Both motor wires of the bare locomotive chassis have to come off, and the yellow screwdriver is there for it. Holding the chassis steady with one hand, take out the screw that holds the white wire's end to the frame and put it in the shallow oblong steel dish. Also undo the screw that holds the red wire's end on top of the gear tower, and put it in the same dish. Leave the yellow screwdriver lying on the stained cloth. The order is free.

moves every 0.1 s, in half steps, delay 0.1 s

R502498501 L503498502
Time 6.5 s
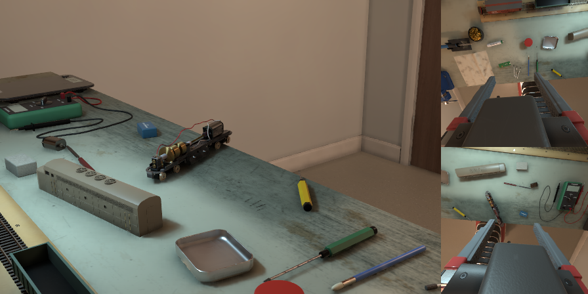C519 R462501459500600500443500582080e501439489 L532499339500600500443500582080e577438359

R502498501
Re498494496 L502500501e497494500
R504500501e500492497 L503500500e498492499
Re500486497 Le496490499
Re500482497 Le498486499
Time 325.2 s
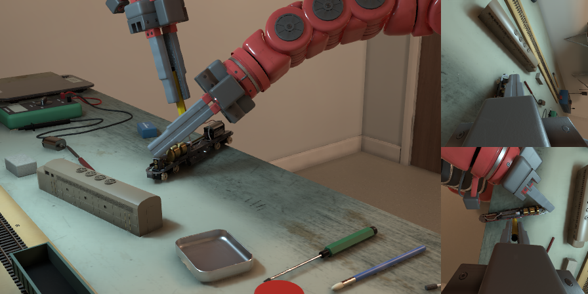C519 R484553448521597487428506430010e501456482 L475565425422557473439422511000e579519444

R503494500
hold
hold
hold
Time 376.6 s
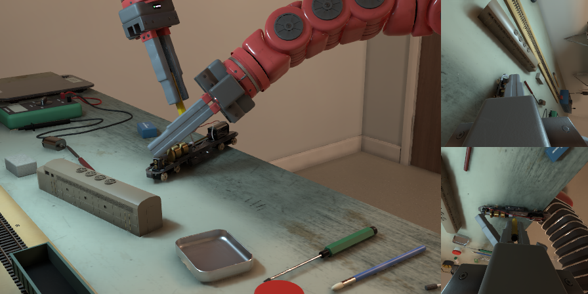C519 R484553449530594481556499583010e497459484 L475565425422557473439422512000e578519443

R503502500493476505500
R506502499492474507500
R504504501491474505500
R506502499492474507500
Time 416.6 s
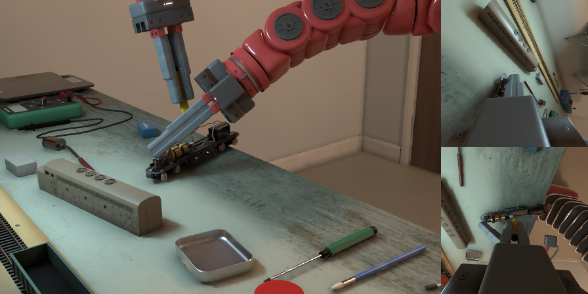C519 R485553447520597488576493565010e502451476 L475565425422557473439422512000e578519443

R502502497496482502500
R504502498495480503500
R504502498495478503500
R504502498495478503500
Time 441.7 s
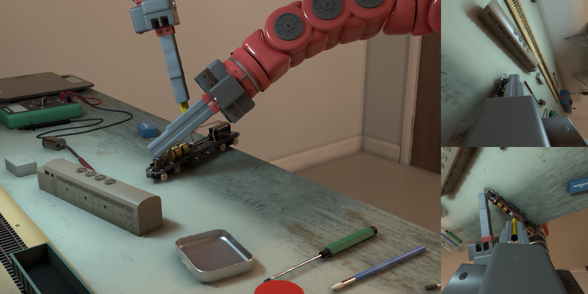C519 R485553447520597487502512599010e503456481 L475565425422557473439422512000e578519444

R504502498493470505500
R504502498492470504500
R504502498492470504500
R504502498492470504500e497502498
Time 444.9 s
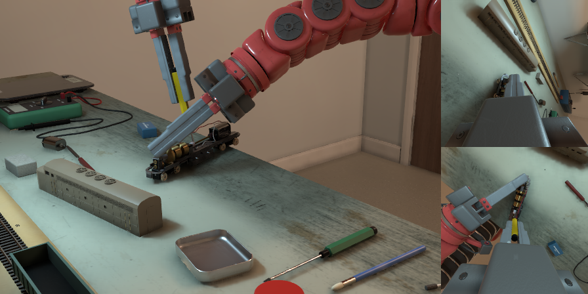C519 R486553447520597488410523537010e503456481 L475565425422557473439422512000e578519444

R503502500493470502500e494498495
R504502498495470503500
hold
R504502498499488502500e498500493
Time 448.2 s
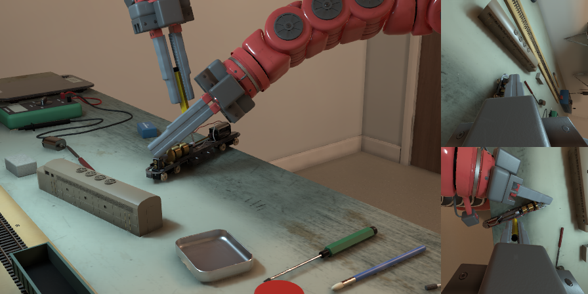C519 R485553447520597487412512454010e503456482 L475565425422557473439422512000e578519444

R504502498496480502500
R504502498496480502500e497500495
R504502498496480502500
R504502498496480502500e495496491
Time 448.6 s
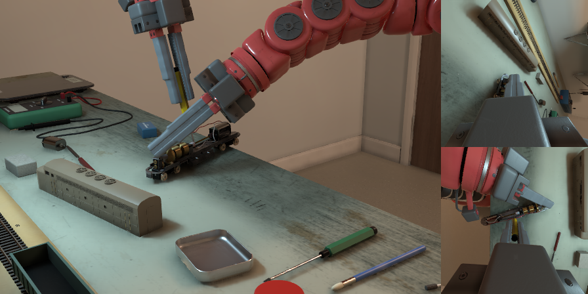C519 R485553447520597487418510444010e503457482 L475565425422557473439422512000e578519444

R504502498496480502500
R504502498496482502500
R506502499496488502500
hold
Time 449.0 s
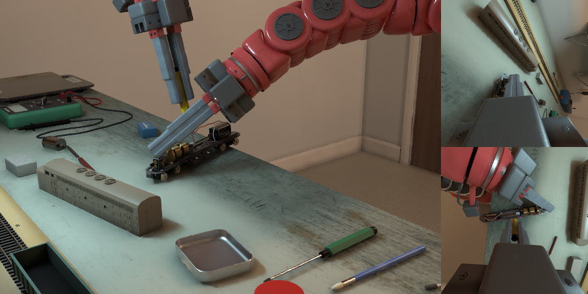C519 R485553447521597488424508435010e502456481 L475565425422557473439422512000e578519444

hold
hold
R503502500497492500500
R504502498497486500500
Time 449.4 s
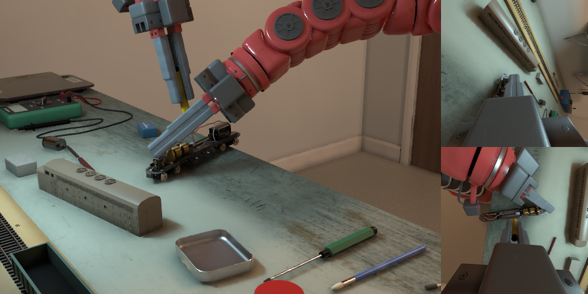C519 R485553447520597487425507434010e503456482 L475565425422557473439422512000e578519444

R504502498496482502500
R504502498496480502500e497500495
R504502498495478503500
R504502498495478503500e496496492
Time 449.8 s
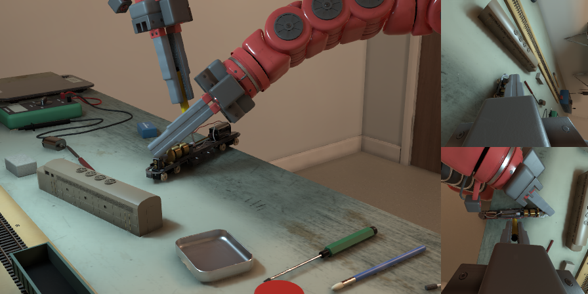C519 R485553447520597487432505427010e503456482 L475565425422557473439422512000e578519444

R504502498495478503500
R502502497496480502500
R504502498496486502500
hold
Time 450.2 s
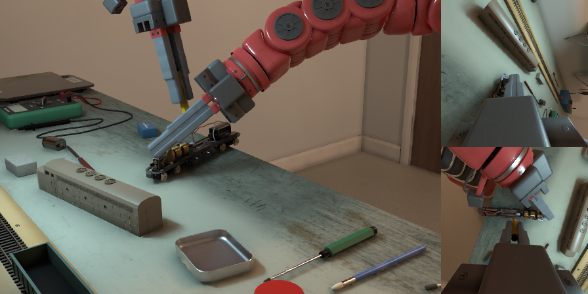C519 R485553447521597488441502419010e502456481 L475565425422557473439422512000e578519444

hold
hold
hold
R504502498499494502500
R504502498496486502500
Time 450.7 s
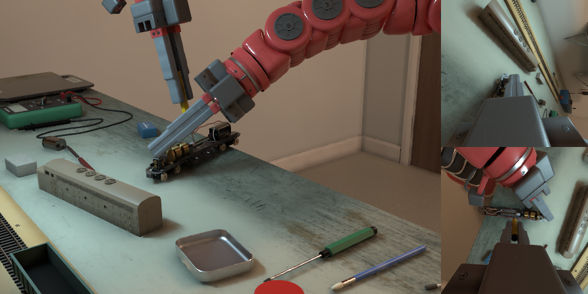C519 R485553447520597487443501418010e503456481 L475565425422557473439422512000e578519444

R504502498496482502500
R502502497496480502500
R502502497496478502500
R504502498495478503500e497502495
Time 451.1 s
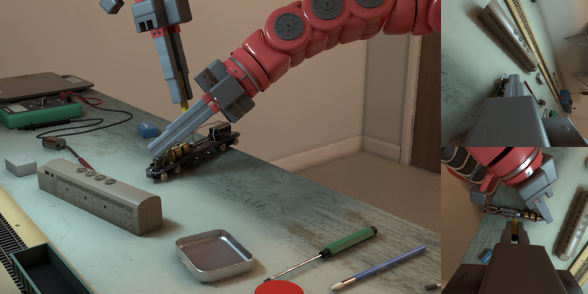C519 R485553447520597488450499414010e503457482 L475565425422557473439422512000e578519444

R504502498495478503500
R503502500493480502500e495494496
R504502498496486502500
hold
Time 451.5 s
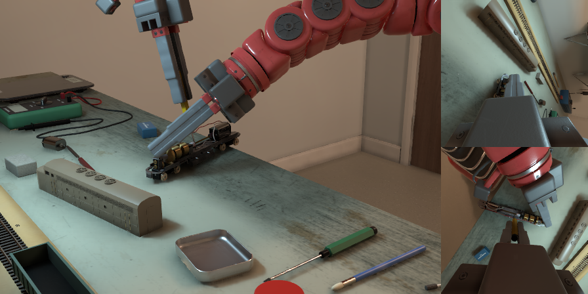C519 R485553447520597488461497408010e503456481 L475565425422557473439422512000e578519444

hold
hold
R504502498
hold
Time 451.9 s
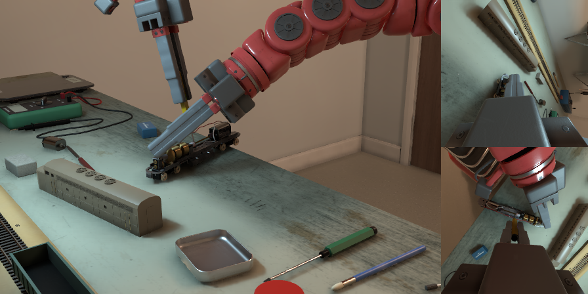C519 R485553447520597488464496407010e502455480 L475565425422557473439422512000e578519444

hold
hold
hold
R503498500
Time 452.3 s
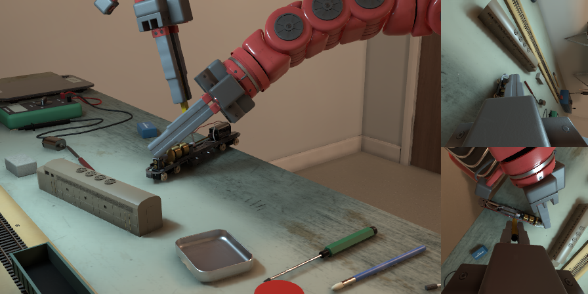C519 R485553447520597488464496407010e502455480 L475565425422557473439422512000e578519444

R503496500
R502494501
R502492501
R502492501
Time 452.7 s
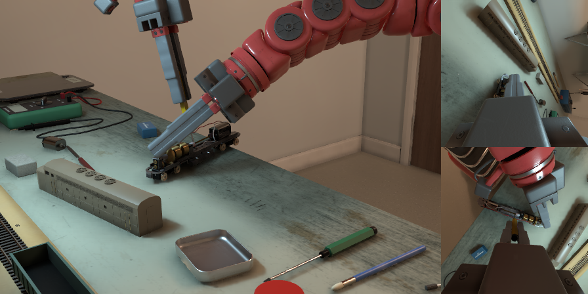C519 R485553447520597487464495407010e503455481 L475565425422557473439422512000e579519444

hold
hold
hold
hold
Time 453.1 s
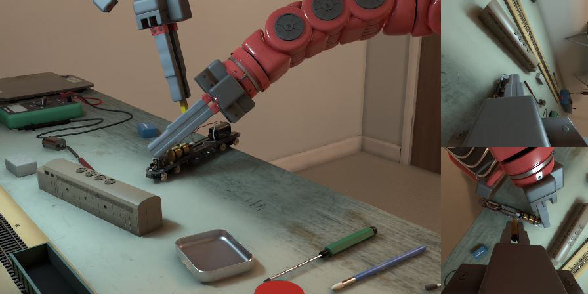C519 R485552447520597487464495407010e502455481 L475565425422557473439422512000e578519444

R502498501
R500498503501506498500
R502498501509542495500
R504496501519584489500
R503496502525616484500
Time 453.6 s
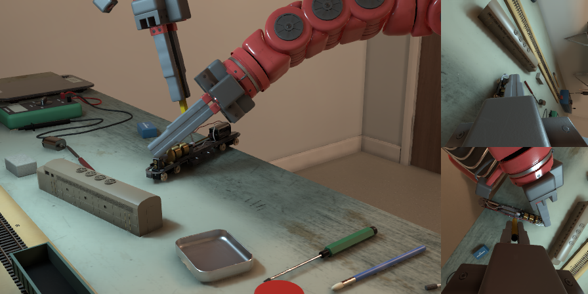C519 R485552447521597487458497409010e502455481 L475565425422557473439422512000e578519444

R499494502528630484500e486470466
R503496500528636484500e491480473
R504496498531636483500e497492485
R504496498531636483500e501498493
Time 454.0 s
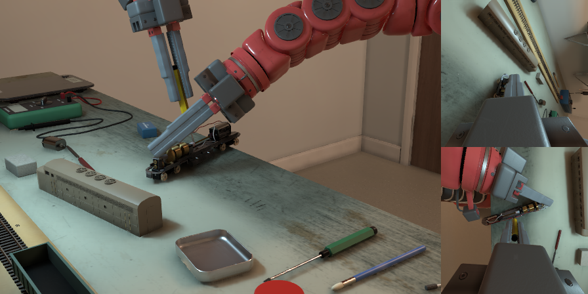C519 R485552448521597487411513456010e501450476 L475565425422557473439422512000e578519444

R502496501529636482500e495500496
R502498501529638482500e498498499
R503496500529638482500e497500498
R504498498529638482500e498502499
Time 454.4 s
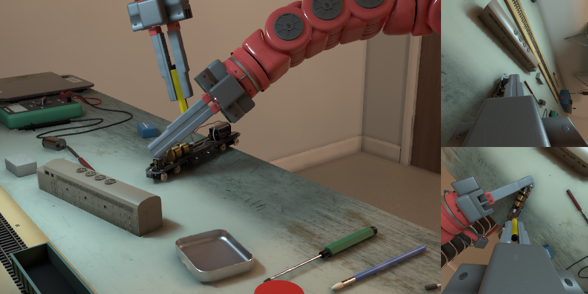C519 R485552448520597487413524542010e501449475 L475565425422557473439422512000e578519444

R504496498529636482500e497502498
R504498498529636482500e498502499
R504498498529636482500e498502499
R501496498529638482500e499500502
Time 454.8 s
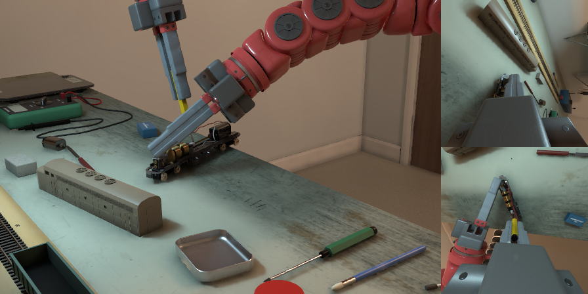C519 R485552448521597488461520590010e501449475 L475565425422557473439422512000e578519444

R501496498529638482500e496502499
R501496498529638482500e499500502
R503498500529638482500e498506503
R504498501528638484500e502506507
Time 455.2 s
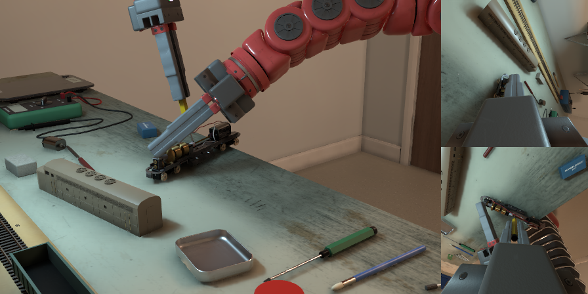C519 R485552447521597488537504593010e501449475 L475565425422557473439422512000e578519444

R503498500528630484500e501506506
R503496500519594489500
R501496498511554493500
hold
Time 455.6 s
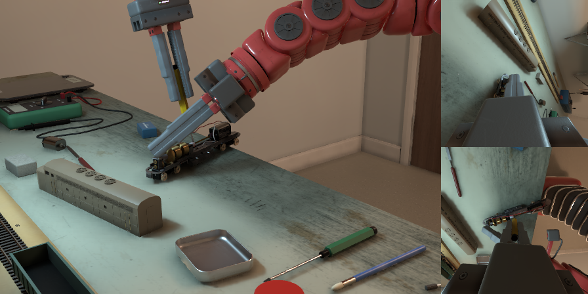C519 R485552447520597487588487546010e501450476 L475565425422557473439422512000e578519444

R503498500
hold
hold
R504500501
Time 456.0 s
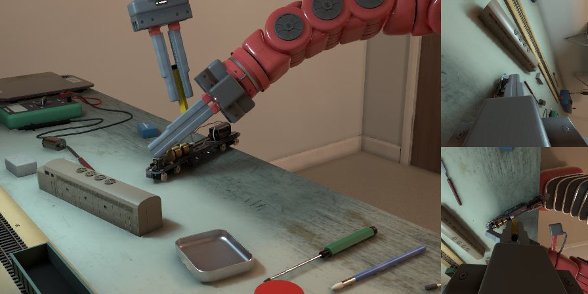C519 R485552447520597487592485537010e501450476 L475565425422557473439422512000e578519444

R506502499
hold
hold
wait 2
R504498498
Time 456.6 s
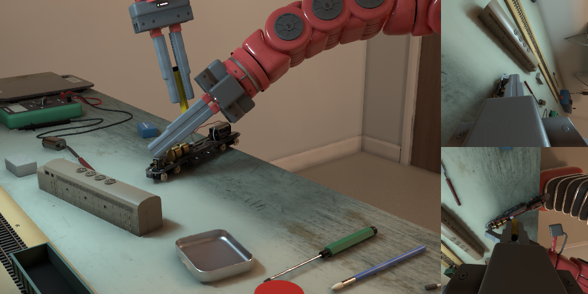C519 R485553447521597487592486537010e501450475 L475565425422557473439422512000e578519444

hold
R504500498
hold
R503502500
hold
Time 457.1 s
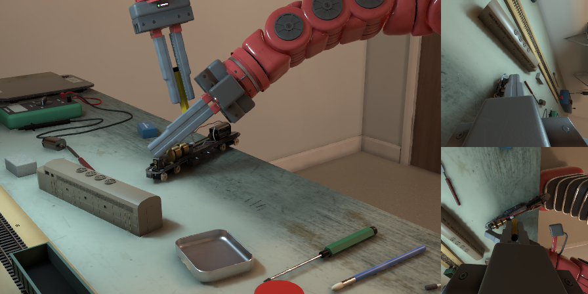C519 R485553447521597487592485537010e501450475 L475565425422557473439422512000e578519444

hold
hold
R504502498499492502500
R504500498498484503500
